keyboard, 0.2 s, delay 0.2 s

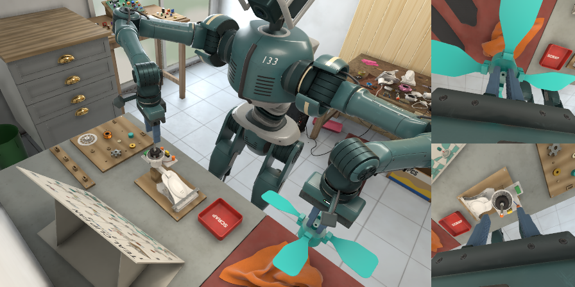R -158 590 691, 1 100 0, -53 0 85, 51. L 265 539 348, 0 100 1, -74 -1 67, 13. Base. Camera 1615, 5 67 74, 100 -7 0

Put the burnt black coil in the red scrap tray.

R> f24 s1 L> x13
